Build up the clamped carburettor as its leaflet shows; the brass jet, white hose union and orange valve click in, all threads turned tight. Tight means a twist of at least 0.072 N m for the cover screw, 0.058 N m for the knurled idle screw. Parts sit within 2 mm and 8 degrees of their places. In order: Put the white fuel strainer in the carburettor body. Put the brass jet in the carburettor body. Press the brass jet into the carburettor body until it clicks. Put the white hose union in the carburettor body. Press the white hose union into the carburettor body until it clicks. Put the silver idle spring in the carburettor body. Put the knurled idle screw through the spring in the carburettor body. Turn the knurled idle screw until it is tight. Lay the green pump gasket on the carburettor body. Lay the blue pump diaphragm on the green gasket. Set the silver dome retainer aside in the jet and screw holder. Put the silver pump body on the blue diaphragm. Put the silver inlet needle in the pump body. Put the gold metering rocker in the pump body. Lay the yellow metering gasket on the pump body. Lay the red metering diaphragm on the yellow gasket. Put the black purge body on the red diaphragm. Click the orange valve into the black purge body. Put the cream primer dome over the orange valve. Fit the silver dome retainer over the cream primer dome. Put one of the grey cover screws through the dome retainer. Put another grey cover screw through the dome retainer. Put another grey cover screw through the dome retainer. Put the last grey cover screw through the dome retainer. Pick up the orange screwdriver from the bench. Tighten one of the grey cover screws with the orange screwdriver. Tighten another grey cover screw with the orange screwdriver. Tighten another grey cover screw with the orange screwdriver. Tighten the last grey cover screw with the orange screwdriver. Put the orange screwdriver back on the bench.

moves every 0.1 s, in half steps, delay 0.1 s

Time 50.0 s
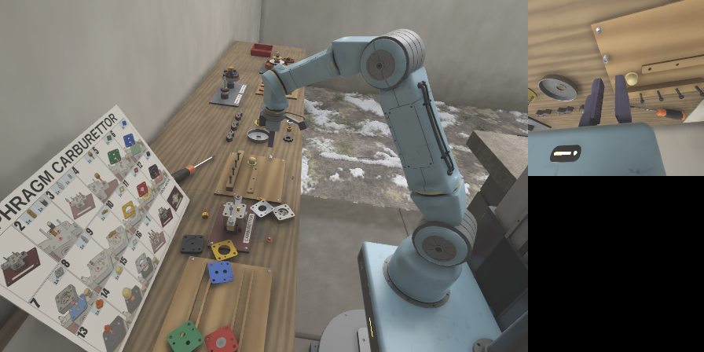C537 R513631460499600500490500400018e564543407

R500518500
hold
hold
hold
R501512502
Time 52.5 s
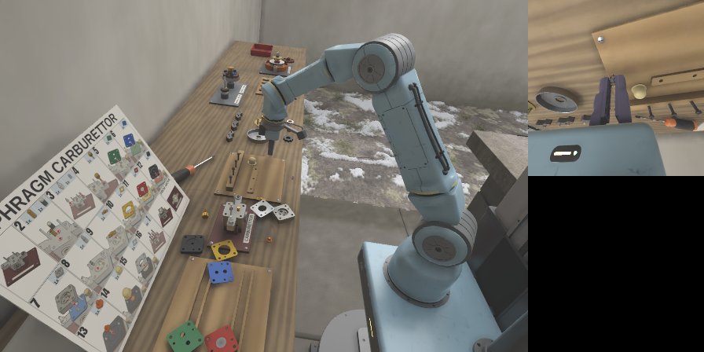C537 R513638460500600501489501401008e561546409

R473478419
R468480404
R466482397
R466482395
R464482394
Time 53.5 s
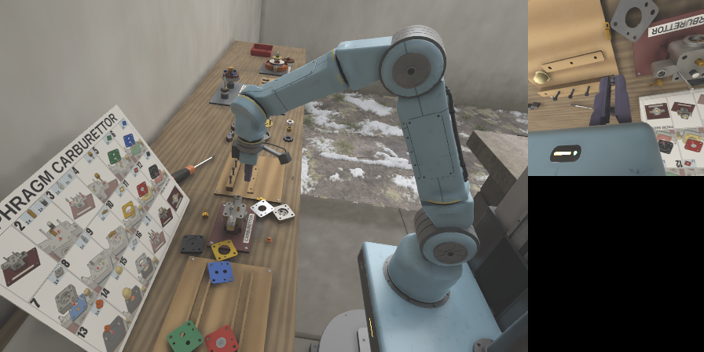C537 R495627408500600501489501401008e563537383

R478494431
R486506455
R491514477
R496512493
hold
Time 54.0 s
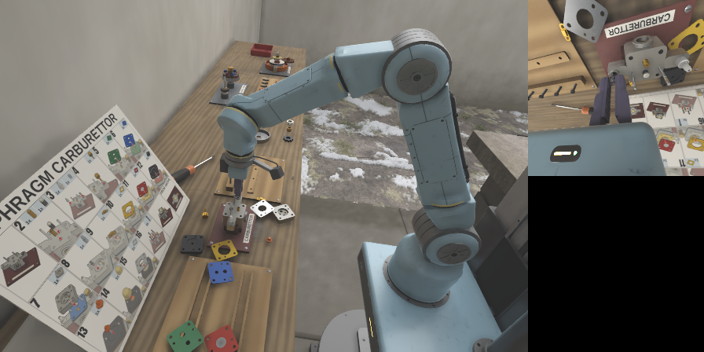C537 R491628394500600501489501401008e561537377

hold
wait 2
R500502500
R498506501
R498506500
R500506500
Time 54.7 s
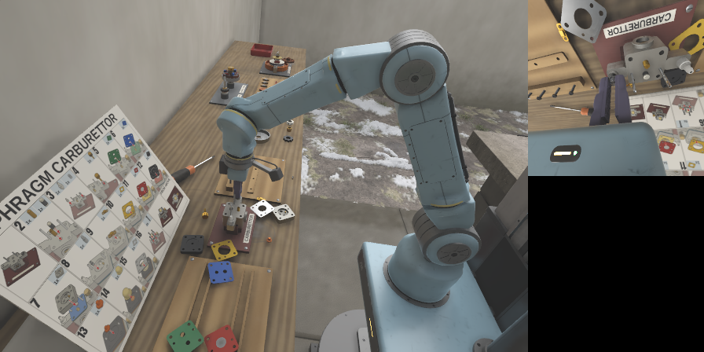C537 R491629394500600501489501401008e561538377

hold
R500500500
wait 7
R500502500
R500504500
hold
hold
hold
hold
hold
R500504502
R501504502
R502504500
R502504499
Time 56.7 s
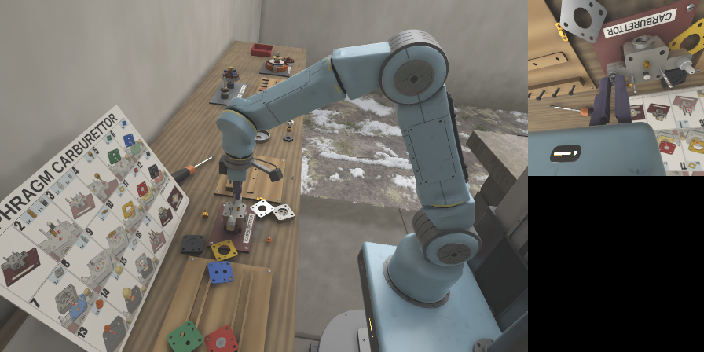C537 R491629394499600501489501401008e560538377

hold
R500502498
R499502498
R497504497
R498502501
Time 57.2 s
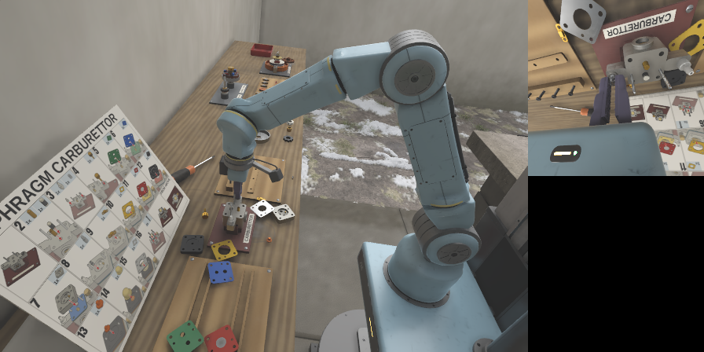C537 R491629394500600501489501401008e560538377

R500502502
hold
R500502500
R500504500
hold
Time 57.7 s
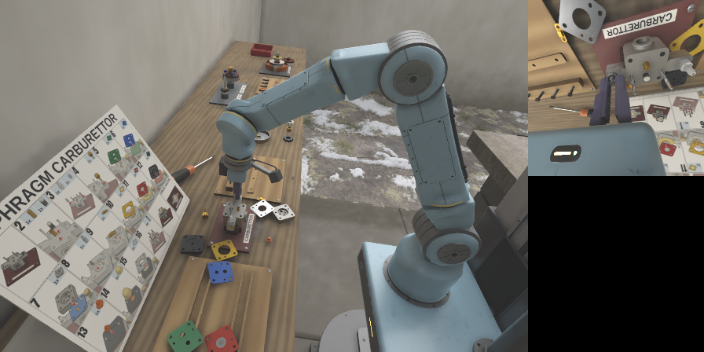C537 R491630394500600501489501401008e560538377

R500504500
hold
R500506500
hold
R500504500
hold
hold
R500502500
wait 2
R500504502
R501504502
R502504500
R502502499
R500502498
R499504498
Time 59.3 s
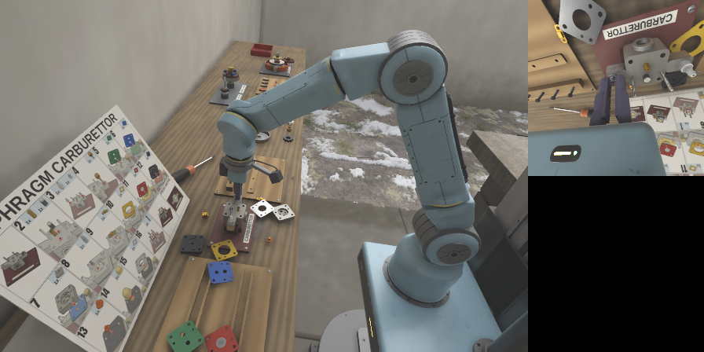C537 R491630394500600501489501401008e560538377

R497504497
R494502499
R496502501
R496504501
hold
R496502501
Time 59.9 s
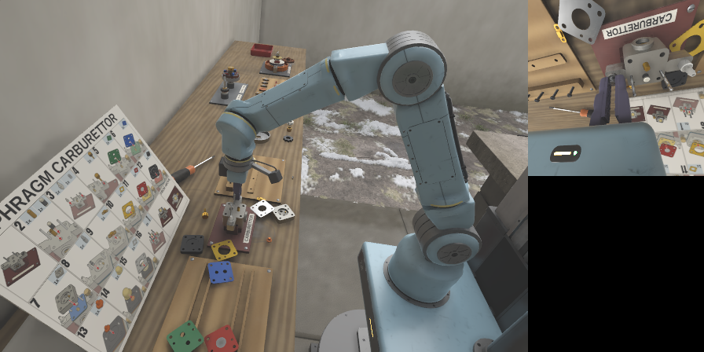C537 R490630394500600501489501401008e560538377

R498502501
R500504502
R502504500
R502502500
R504502499
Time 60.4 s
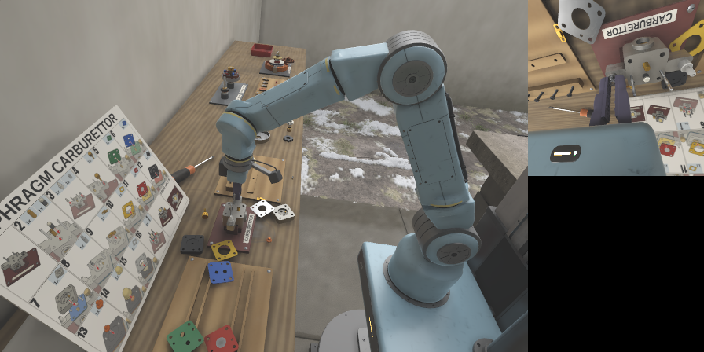C537 R491630394500600501489501401008e560538377

hold
R500504500
hold
R502502500
hold
R503502503
R505504503
hold
R500500500500500500500
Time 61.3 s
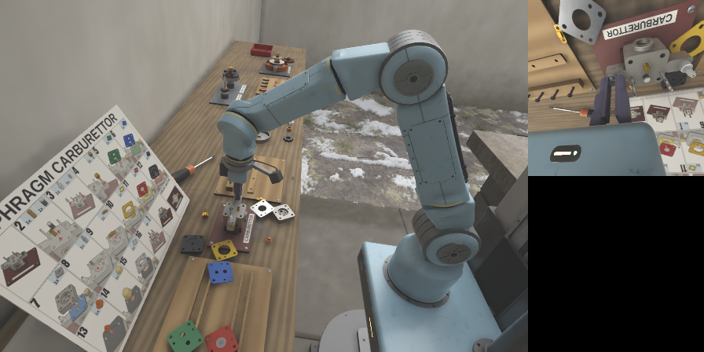C537 R491630394499600501489501401008e560538377

hold
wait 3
R500500500500500500507
hold
hold
hold
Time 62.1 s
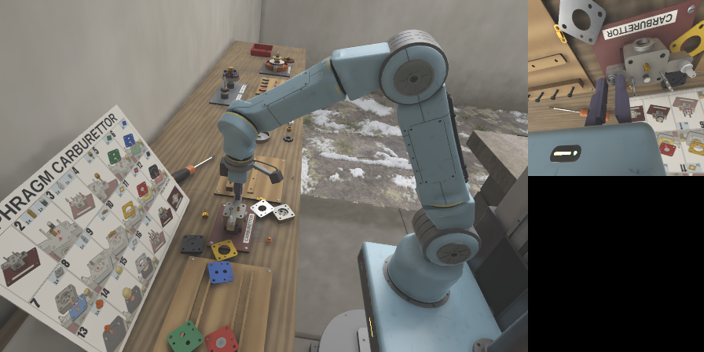C537 R491630394499600501489501401015e560538377

hold
R500498500
R500498498
hold
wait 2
R500482500
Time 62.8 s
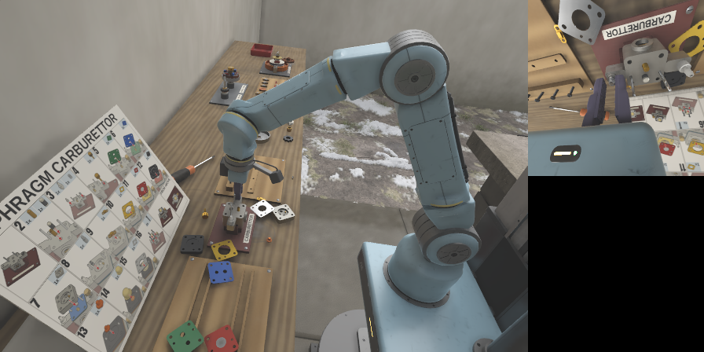C537 R491630394499600501489501401015e560538377

R500466500500500500509
R500462500500496500500
R496470499500488500500
R490482500500474500500
R486494499500460500500
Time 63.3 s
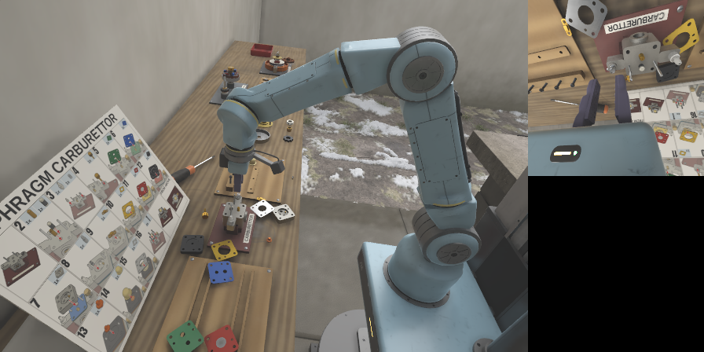C537 R490623394499600501493501400024e563536377

R482504498500450498500
R482508500500444498500
R480510499500442500500
R480510499500440500500
R480512497500440500500
